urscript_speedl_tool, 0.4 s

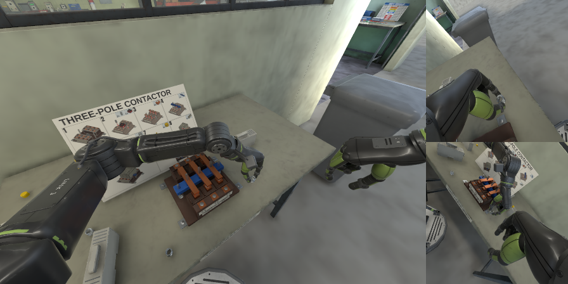R 302 323 204, 0 100 0, -86 0 52, 18, tips 15 24 124, 15 70 125, 6 44 74, -10 40 66, -21 39 60. L 132 459 305, 13 97 -19, -84 1 -54, 5, tips 15 -32 124, 16 -60 125, 7 -44 65, -10 -42 59, -22 -41 53. Base. Camera 535, 0 70 72, 100 0 0

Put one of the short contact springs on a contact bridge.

speedl(in_tool([0.000, 0.000, 0.000, 0.00, 0.00, 0.00]), a=5) # right
rq_move(207) # right
set_thumb([0.000, 0.000, 0.000]) # right
set_index([0.000, 0.000, 0.000]) # right
set_middle([0.000, 0.000, 0.000]) # right
set_ring([0.000, 0.000, 0.000]) # right
set_little([0.000, 0.000, 0.000]) # right
speedl(in_tool([-0.112, 0.128, -0.147, 0.00, 0.00, 0.00]), a=5) # left
rq_move(255) # left
set_thumb([0.000, 0.000, 0.000]) # left
set_index([0.000, 0.000, 0.000]) # left
set_middle([0.000, 0.000, 0.000]) # left
set_ring([0.000, 0.000, 0.000]) # left
set_little([0.000, 0.000, 0.000]) # left
set_base([0.000, 0.000, 0.000])
